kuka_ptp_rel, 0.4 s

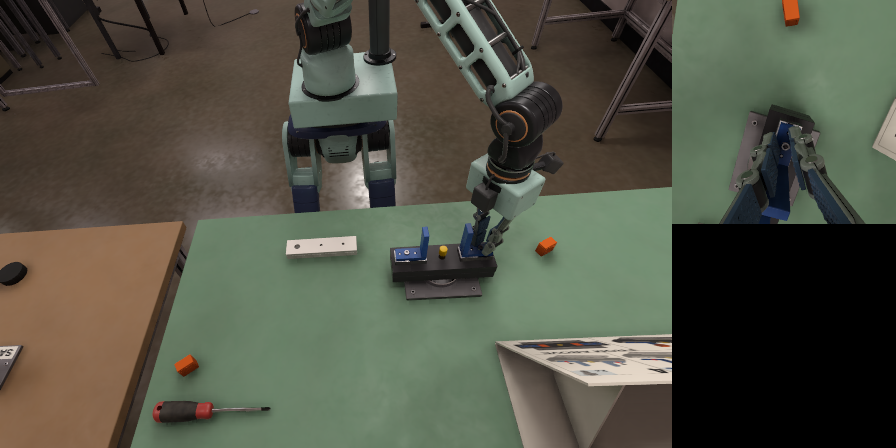R joints -20 41 17 90 -14 50 -81, 496 290 104, 0 1 -100, 84 54 0, 15. Torso joints 405. Base. Camera 925 68 705, -63 -8 -77, 0 99 -10

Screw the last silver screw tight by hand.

PTP_REL {A1 -5.01, A2 -0.49, A3 -7.06, A4 -0.46, A5 5.74, A6 -0.68, A7 19.19}
GRIP(0.2)
